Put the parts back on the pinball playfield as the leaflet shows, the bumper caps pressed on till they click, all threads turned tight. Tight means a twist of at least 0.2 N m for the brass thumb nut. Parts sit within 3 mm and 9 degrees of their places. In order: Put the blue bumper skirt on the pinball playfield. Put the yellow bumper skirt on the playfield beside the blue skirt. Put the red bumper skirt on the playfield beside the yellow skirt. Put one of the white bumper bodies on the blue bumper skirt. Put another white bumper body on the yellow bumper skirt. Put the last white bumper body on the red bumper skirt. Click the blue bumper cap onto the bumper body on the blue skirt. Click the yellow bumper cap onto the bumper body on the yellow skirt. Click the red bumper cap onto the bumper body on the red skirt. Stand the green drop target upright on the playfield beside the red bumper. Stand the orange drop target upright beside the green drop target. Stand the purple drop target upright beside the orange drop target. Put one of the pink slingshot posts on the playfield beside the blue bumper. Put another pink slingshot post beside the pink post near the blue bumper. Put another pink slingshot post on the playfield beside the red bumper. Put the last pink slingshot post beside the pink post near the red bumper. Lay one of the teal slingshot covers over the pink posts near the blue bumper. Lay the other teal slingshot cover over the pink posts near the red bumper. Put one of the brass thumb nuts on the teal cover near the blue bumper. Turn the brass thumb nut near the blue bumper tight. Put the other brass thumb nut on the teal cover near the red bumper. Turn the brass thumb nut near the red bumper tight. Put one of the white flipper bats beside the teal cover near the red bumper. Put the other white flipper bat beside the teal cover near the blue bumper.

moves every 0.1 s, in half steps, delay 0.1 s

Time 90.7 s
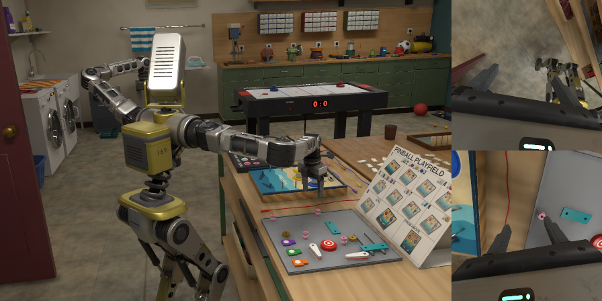C519 R582666597508600506557500418068e540601534 L397601738500600500576500435110e347558688

R502510395502500496500e432522445
R501510394e427526449
R501510394503500497500
R502510395
R502508395500500497500
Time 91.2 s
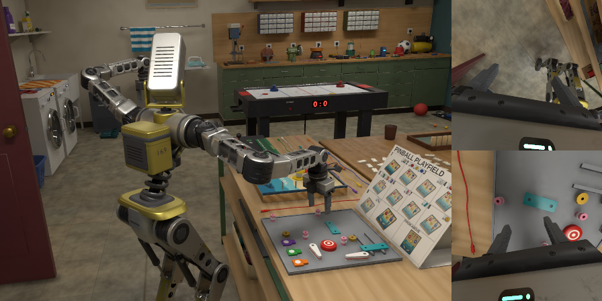C519 R583668568511599508557500418068e521606519 L396601738500600500576500435110e346558688

R504508394502500496500e446510478
R502512398502500496500e450514482
R501516409502500496500e464512489
R501518433e479508494
R501522462
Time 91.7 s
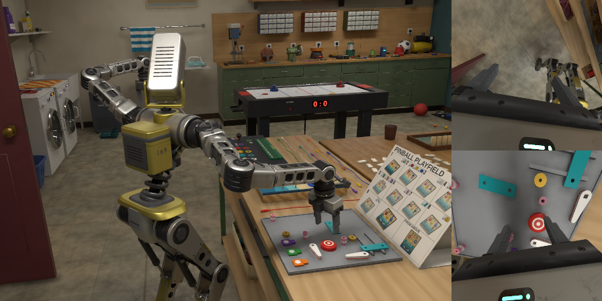C519 R583672541514599510557500418068e508609513 L396601738500600500576500435110e346558688

R501520486
hold
R500500500
hold
R500500500
